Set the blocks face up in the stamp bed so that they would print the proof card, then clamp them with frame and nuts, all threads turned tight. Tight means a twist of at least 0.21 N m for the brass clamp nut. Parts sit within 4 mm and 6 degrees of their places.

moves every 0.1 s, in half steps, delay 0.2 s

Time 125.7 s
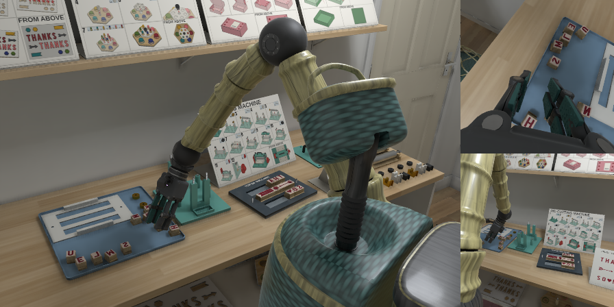C526 R446702539463585463430501571036e531558521

R407500444e441522456
R414502447
R432506456
R452508470501498503500
R475512488
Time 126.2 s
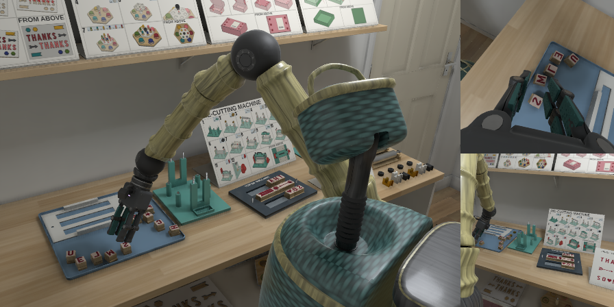C526 R421702523463585462429501570036e515564509

R491512496
R498506499
R500502500
hold
hold
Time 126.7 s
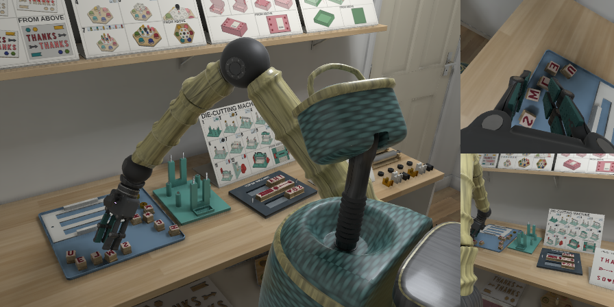C526 R415705518463585462428500570036e510567508

hold
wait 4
R499508502
R498520504
R499528502
R500530500
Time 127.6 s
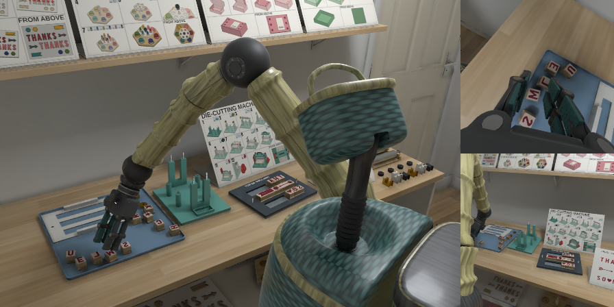C526 R415706518463585462428500570036e510568508

R500526500
R500518500
R500510500
hold
hold
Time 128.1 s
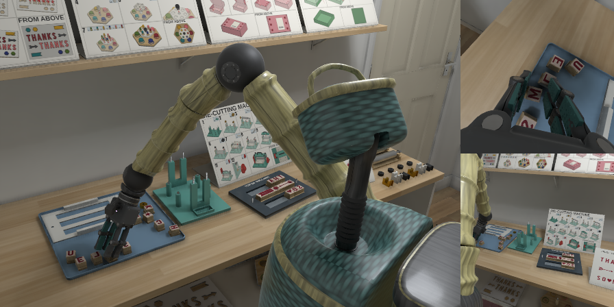C526 R414713519463585462428500570036e507572512

R500500500500500500464
hold
hold
hold
hold
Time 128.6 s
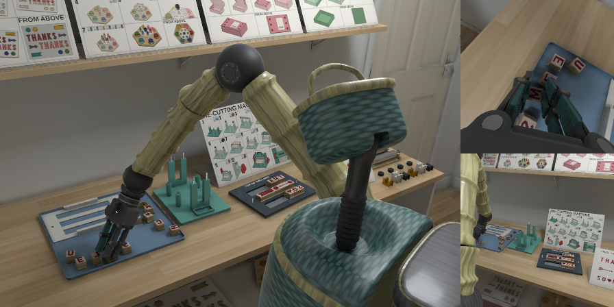C526 R414713519463585462428500570026e507572512

hold
R500490500
R500478500
R501458498
R501442498
R504436502501498498500
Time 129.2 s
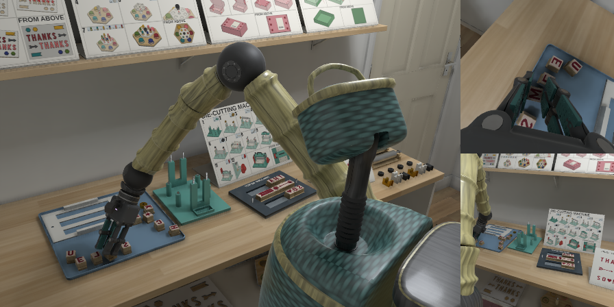C526 R414710519463585462428500570026e508571511

R513442506501492498500
R530462517500480500500
R551482532498468499500e525492532
R573496547498456499500e527500551
R589500554498446499500e530504561
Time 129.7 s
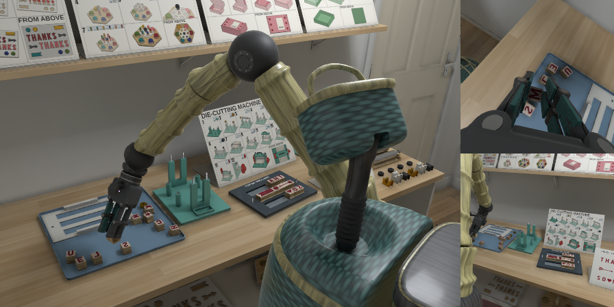C526 R419696521467585459421500562026e515563507

R598500559498440499500e532508562
R601498562500438500500
R601500562501438498500
R602502561499438497500
R602502561499436497500
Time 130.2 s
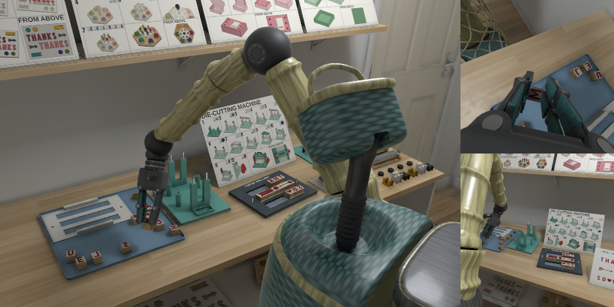C526 R444696537491585448401499515026e524564522

R603502563501436498500
R603500563501436498500
R603500563501436498500
R602500565501436498500
R602500565501436498500
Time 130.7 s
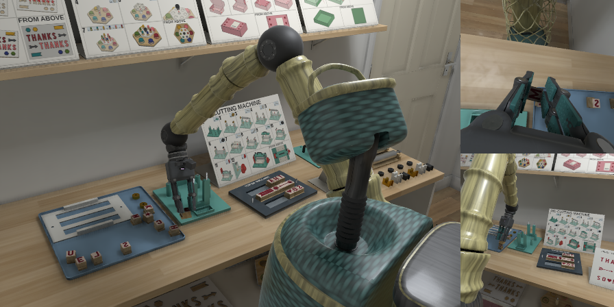C526 R472696554522585452409499458026e533565533

R603500563501436498500
R603500563501436498500
R602500565501436498500
R601500567501436498500
R598500563501438498500
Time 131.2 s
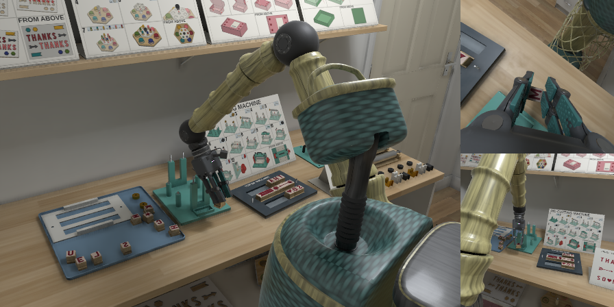C526 R500696572545585472448499414026e543562538

R598498563503438499500
R598498563503436499500
R600500564501436498500e572478502
R597500565500438500500
R596500564500438500500
